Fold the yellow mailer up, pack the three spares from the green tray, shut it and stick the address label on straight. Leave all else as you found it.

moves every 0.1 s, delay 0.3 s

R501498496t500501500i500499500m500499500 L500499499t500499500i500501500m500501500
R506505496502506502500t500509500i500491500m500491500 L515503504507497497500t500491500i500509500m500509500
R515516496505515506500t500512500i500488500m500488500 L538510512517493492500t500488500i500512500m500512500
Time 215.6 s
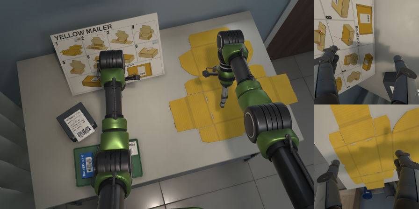C570 R564794374500600500494500600126t500425646i512574647m488574647e574707311 L465793383497588548505548412126t500575645i512426647m488426647e471732285

R524525493507523509500t500511500i500489500m500489500 L560514516525488486500t500489500i500511500m500511500
R529529491508528511500t500510499i500490499m500490499 L573513515529483481500t500489500i500511500m500511500
R530528490508530512500t500511500i500489500m500489500 L576508507528480476500t500489500i500511500m500511500
R529526488507531512500t500511500i500489500m500489500 L574505498525479473500t500489500i500511500m500511500
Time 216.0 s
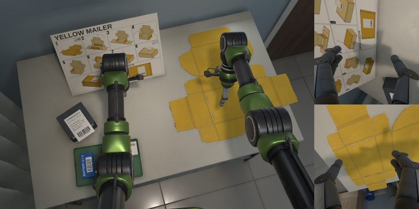C570 R567798374496600504506496600109t500436646i512562647m488562647e578716306 L474796387500581559514558420110t500564646i512437647m488437647e474736281

R528523486506531512500t500512500i500488500m500488500 L568502489521478470500t500489500i500511500m500511500
R527520484506530512500t500511500i500489500m500489500 L563501481518477467500t500489500i500511500m500511500
R527517482505530513500t500511500i500489500m500489500 L558500472514477465500t500489500i500511500m500511500
R527515479505530513500t500511500i500488500m500488500 L553500465510477464500t500489500i500512500m500512500
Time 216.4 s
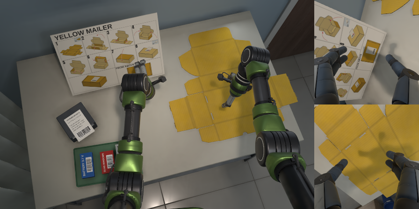C570 R577807371486598515540492591084t500449646i512550647m488550647e588730294 L498798388503562579547569444085t500552646i512450647m488450647e479745268

R526511477504530514500t500512500i500488500m500488500 L548500459505478463500t500489500i500512500m500512500
R525508474503530514500t500512500i500488500m500488500 L543501454502479463500t500488500i500512500m500512500
R523505472502530515500t500504499i500497499m500497499 L539503449498480462500t500496499i500503499m500503499
R521502470502530516500t500512497i500490498m500490498 L535504445495481462500t500488497i500509498m500509498
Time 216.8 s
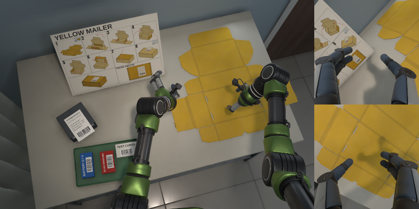C570 R585812365480594526568495573057t500462646i512536647m488536647e594741279 L515798379503551586581549468059t500539646i512463647m488463647e481752251

R519498467502529517500t500504499i500497499m500497499 L532505441492482462500t500497499i500503499m500503499
R517494465502528518500t500512498i500491499m500491499 L530505439489483463500t500489498i500509499m500509499
R515490463502527519500t500498501i500501501m500501501 L527505436486484463500t500501501i500500501m500500501
R513486462502527520500 L526505434484486463500t500495500i500503500m500503500
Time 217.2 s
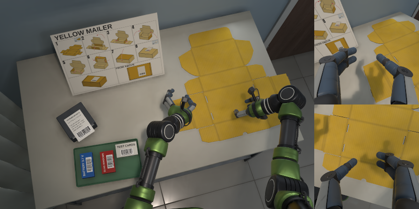C570 R592813356474590536588507546037t500473644i512527646m488527646e596750263 L527799362505554584599510487039t500528644i512472646m488472646e480756235

R511481460501526521500i500503501m500503501 L524504432482487464500t500504502i500498501m500498501
R508477459501525522500t500497501 L523504430480489465500t500503501
R505479466501520518500 L517502443483492472500
R502486478 L510501463489495482500
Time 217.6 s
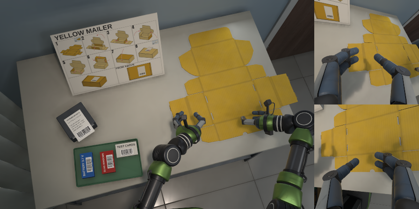C570 R596809345468583546595526519038t500472645i512527646m488527646e593755245 L536801341516564575595469506034t500525645i512474646m488474646e474757220

Li500499500m500499500
R500498497
hold
hold
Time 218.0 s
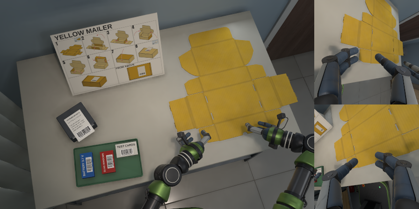C570 R597804336464577553591540503040t500471645i512528646m488528647e589756234 L540802326527570566584449520039t500529645i512473647m488473647e469756211

hold
hold
R499499497 L499498498
R499499497 L499498498
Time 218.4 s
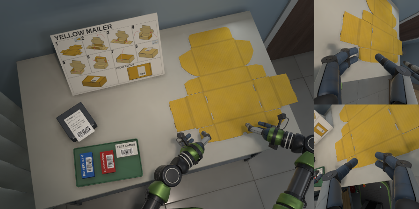C570 R598804336464577553591541503040t500471646i512528646m488528646e589756234 L540802326527570566584449520040t500529645i512472647m488472647e469756211

hold
L500499498
hold
hold
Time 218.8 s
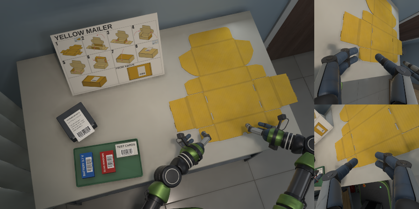C570 R597804336464577553591541503040t500471646i512528646m488528646e588757234 L540802326527570566584449520040t500529645i512472647m488472647e469756211

hold
hold
B502494501
B504483503
B508469506
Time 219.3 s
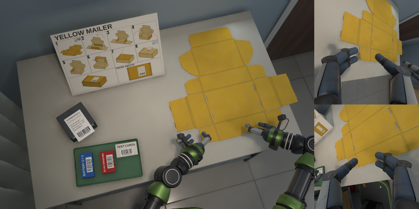C570 R597804336464577553591541503040t500471646i512528647m488528647e588757234 L540802325527570566584449520040t500529645i512472647m488472647e469756211

R505501501500500501500 B511458508
R506501501 B514449510
R504501501 B516443511
B516440511
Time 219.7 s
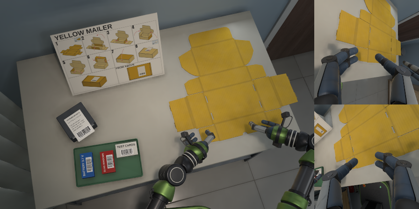C570 R605803340464577553591540504040t500471646i512528647m488528647e599757238 L548802329526570567583449521040t500529645i512472647m488472647e480756214

B516442511
B514447510
B512454509
B509464507
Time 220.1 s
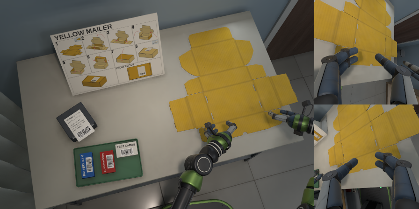C570 R626804351461576552591541507040t500471646i512528647m488528647e621757248 L569802338524570567583449524040t500529645i512472647m488472647e503756220

L497499498 B507477504
B503490502
hold
hold
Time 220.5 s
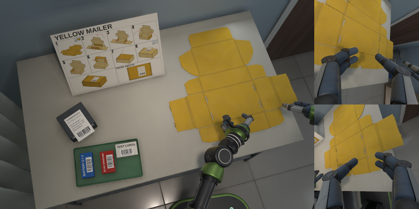C570 R639804358460576551591541509040t500471646i512528647m488528647e635757255 L582802344522570568582449526040t500529645i512472647m488472647e518756224

hold
hold
hold
hold
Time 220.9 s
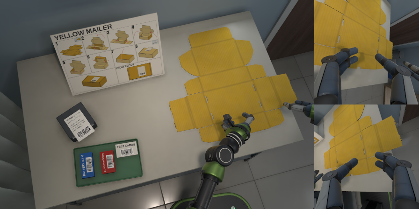C570 R637803357461577551591541509040t500471646i512528647m488528647e636757255 L581802343522570568582449526040t500529645i512472647m488472647e518756224

hold
hold
hold
R499501499 L499501499
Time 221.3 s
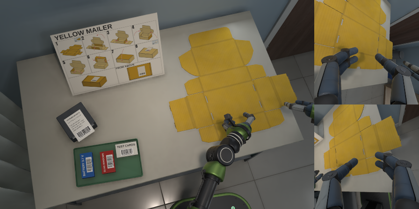C570 R639804358460576551591541509040t500471646i512528647m488528647e636757256 L582802344522570568582449526040t500529645i512472647m488472647e519756225

R500508499e500509501 L500508499e500509501
R500518500e500518501 L500518500e500518501
R500526499e500526500 L500527499e500526501
R500530499e500528500 L500530499e500528501
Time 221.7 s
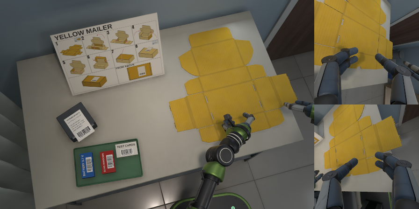C570 R638804358460576551591541509040t500471646i512528647m488528647e636757256 L581802344522570568582449526040t500529645i512472647m488472647e518756225

R500527499e500528500 L499528499e500528500
R499521499e500525500 L499521499e500525500
hold
L500504499
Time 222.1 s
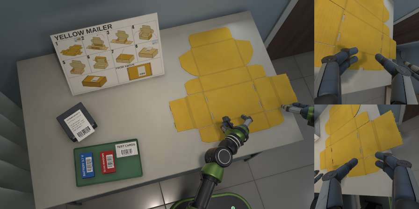C570 R638813358460576551591541509040t500471646i512528647m488528647e636765256 L582812344522570568582449526040t500529645i512472647m488472647e519765225

hold
hold
R500500499
hold
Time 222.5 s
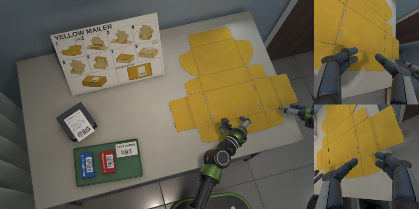C570 R638816358460576551591541509040t500471646i512528647m488528647e636769256 L582815344522570568582449526040t500529645i512472647m488472647e518769225

R500500499
R501508500 L500509500
R501519501 L501520502
R502528502 L502530503
R502532503 L502534504
R502529502 L502532503
R500523500 L501526501
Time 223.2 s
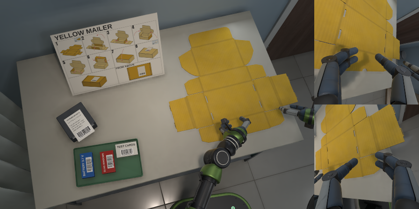C570 R638820358460576551591541509040t500471646i512528647m488528647e637769257 L582818344522570568582449526040t500529645i512472647m488472647e519769226

R497515498 L500516500
R494507497
R490503496 L499504498
R486502495
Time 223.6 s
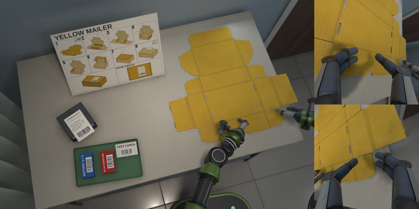C570 R639829359460576551591541509040t500471646i512528647m488528646e638769259 L583828346522570568582449526039t500529645i512472647m488472646e521769230

R486502496m500503501 Lm500495502
R488501496m500504502 Lm500494502
R491499497m500502502 Lm500493502
R494496497500499502500 Lm500493502
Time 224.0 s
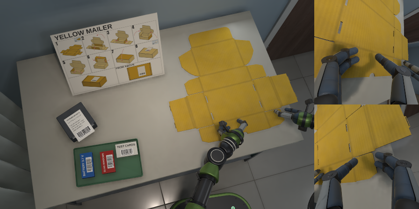C570 R636829359461576551591540509039t500471646i512528647m488526646e637769258 L582829346522570568582449525038t500529645i512472647m488476645e521769230

R495493497500498504500m500498501 Lm500492502
R496489497500498505500m500496500 Lm500491503
R496485497500498506500m500493499 Lm500490503
R495482497500497506500m500490499
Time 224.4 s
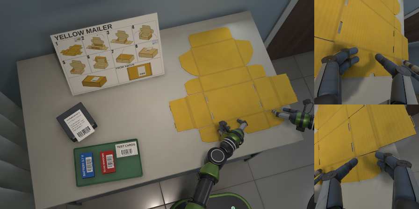C570 R635828358461576551591540510043t500471646i512528647m488533648e636769257 L582828346522570568583450525038t500529645i512472647m488476645e521769230

R493480496501497507500m500488498 Lm500489503
R491480496501496507500m500486498 Lm500488503
R501486499501496507500m500483497 Lm500488503
R515494502500496507500m500481496 Lm500487503
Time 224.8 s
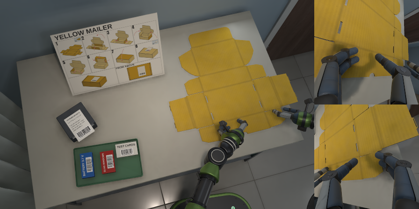C570 R634824358456574551589545512045t500471646i512528647m488538648e637769257 L582828346522570568583450525038t500529645i512472647m488475646e521769230

R523509505500496507500m500480496
R522521505500497507500m500485496 Lm500487502
R513526503500497506500m500502501 Lm500486502
R502523499500498504500m500508502 Lm500485502
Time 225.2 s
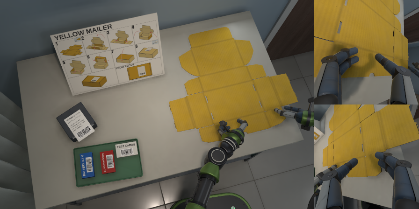C570 R635820357449570549585550516039t500471646i512528647m488526646e639769261 L582828346522570568583450525038t500529645i512472647m488475646e521769230

R491515496m500510502 Lm500484503
R481506494m500506501
R478494493500499501500 Lm500484503
R479483493
